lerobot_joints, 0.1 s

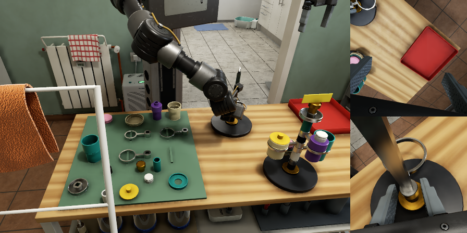R joints 76 10 -116 64 -34 43 -147, 497 7 64, -41 64 -65, 84 54 0, 36. L joints 129 25 -127 91 -71 35 150, 563 264 393, 0 0 -100, 0 100 0, 110. Torso joints 814. Base. Camera 1121 -602 647, -71 39 -58, 48 87 0
{"right_j1.pos": 75.7, "right_j2.pos": 10.5, "right_j3.pos": -116.0, "right_j4.pos": 64.0, "right_j5.pos": -33.7, "right_j6.pos": 43.0, "right_j7.pos": -146.6, "right_grip.pos": 33, "left_j1.pos": 129.3, "left_j2.pos": 25.0, "left_j3.pos": -127.3, "left_j4.pos": 90.9, "left_j5.pos": -71.2, "left_j6.pos": 34.8, "left_j7.pos": 149.9, "left_grip.pos": 100, "t1.pos": 814.0, "forward.pos": 0.0, "left.pos": 0.0, "turn_left.pos": 0.0}

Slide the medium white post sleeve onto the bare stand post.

{"right_j1.pos": 76.7, "right_j2.pos": 11.1, "right_j3.pos": -116.1, "right_j4.pos": 64.3, "right_j5.pos": -34.0, "right_j6.pos": 43.8, "right_j7.pos": -146.7, "right_grip.pos": 33, "left_j1.pos": 129.4, "left_j2.pos": 25.0, "left_j3.pos": -127.3, "left_j4.pos": 90.9, "left_j5.pos": -71.2, "left_j6.pos": 34.8, "left_j7.pos": 150.0, "left_grip.pos": 100, "t1.pos": 814.1, "forward.pos": 0.0, "left.pos": 0.0, "turn_left.pos": 0.0}
